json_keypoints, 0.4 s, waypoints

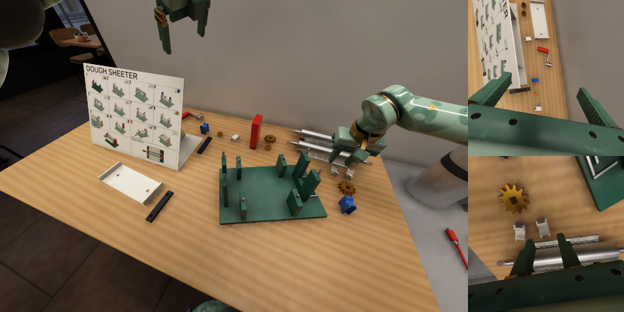R 562 -313 61, 15 -5 -99, 24 97 -1, 37. L 697 179 355, 42 32 -85, 80 -58 18, 110. Base. Head 5 47. Camera 194 6 444, 68 6 -73, 8 -100 0
{"right": {"points": [544.3, -306.9, 179.2, 554.8, -340.7, 61.0, 568.8, -285.0, 60.3]}, "left": {"points": [646.6, 141.1, 456.8, 748.8, 141.9, 366.4, 645.0, 216.7, 343.2]}, "base": [0.0, 0.0, 0.000], "head": [0.081, 0.815]}

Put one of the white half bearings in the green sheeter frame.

{"right": {"points": [545.3, -311.0, 141.4, 556.7, -343.6, 22.9, 570.8, -287.9, 22.9]}, "left": {"points": [646.7, 141.1, 456.7, 748.9, 141.9, 366.3, 645.1, 216.7, 343.1]}, "base": [0.2, 0.0, 0.000]}
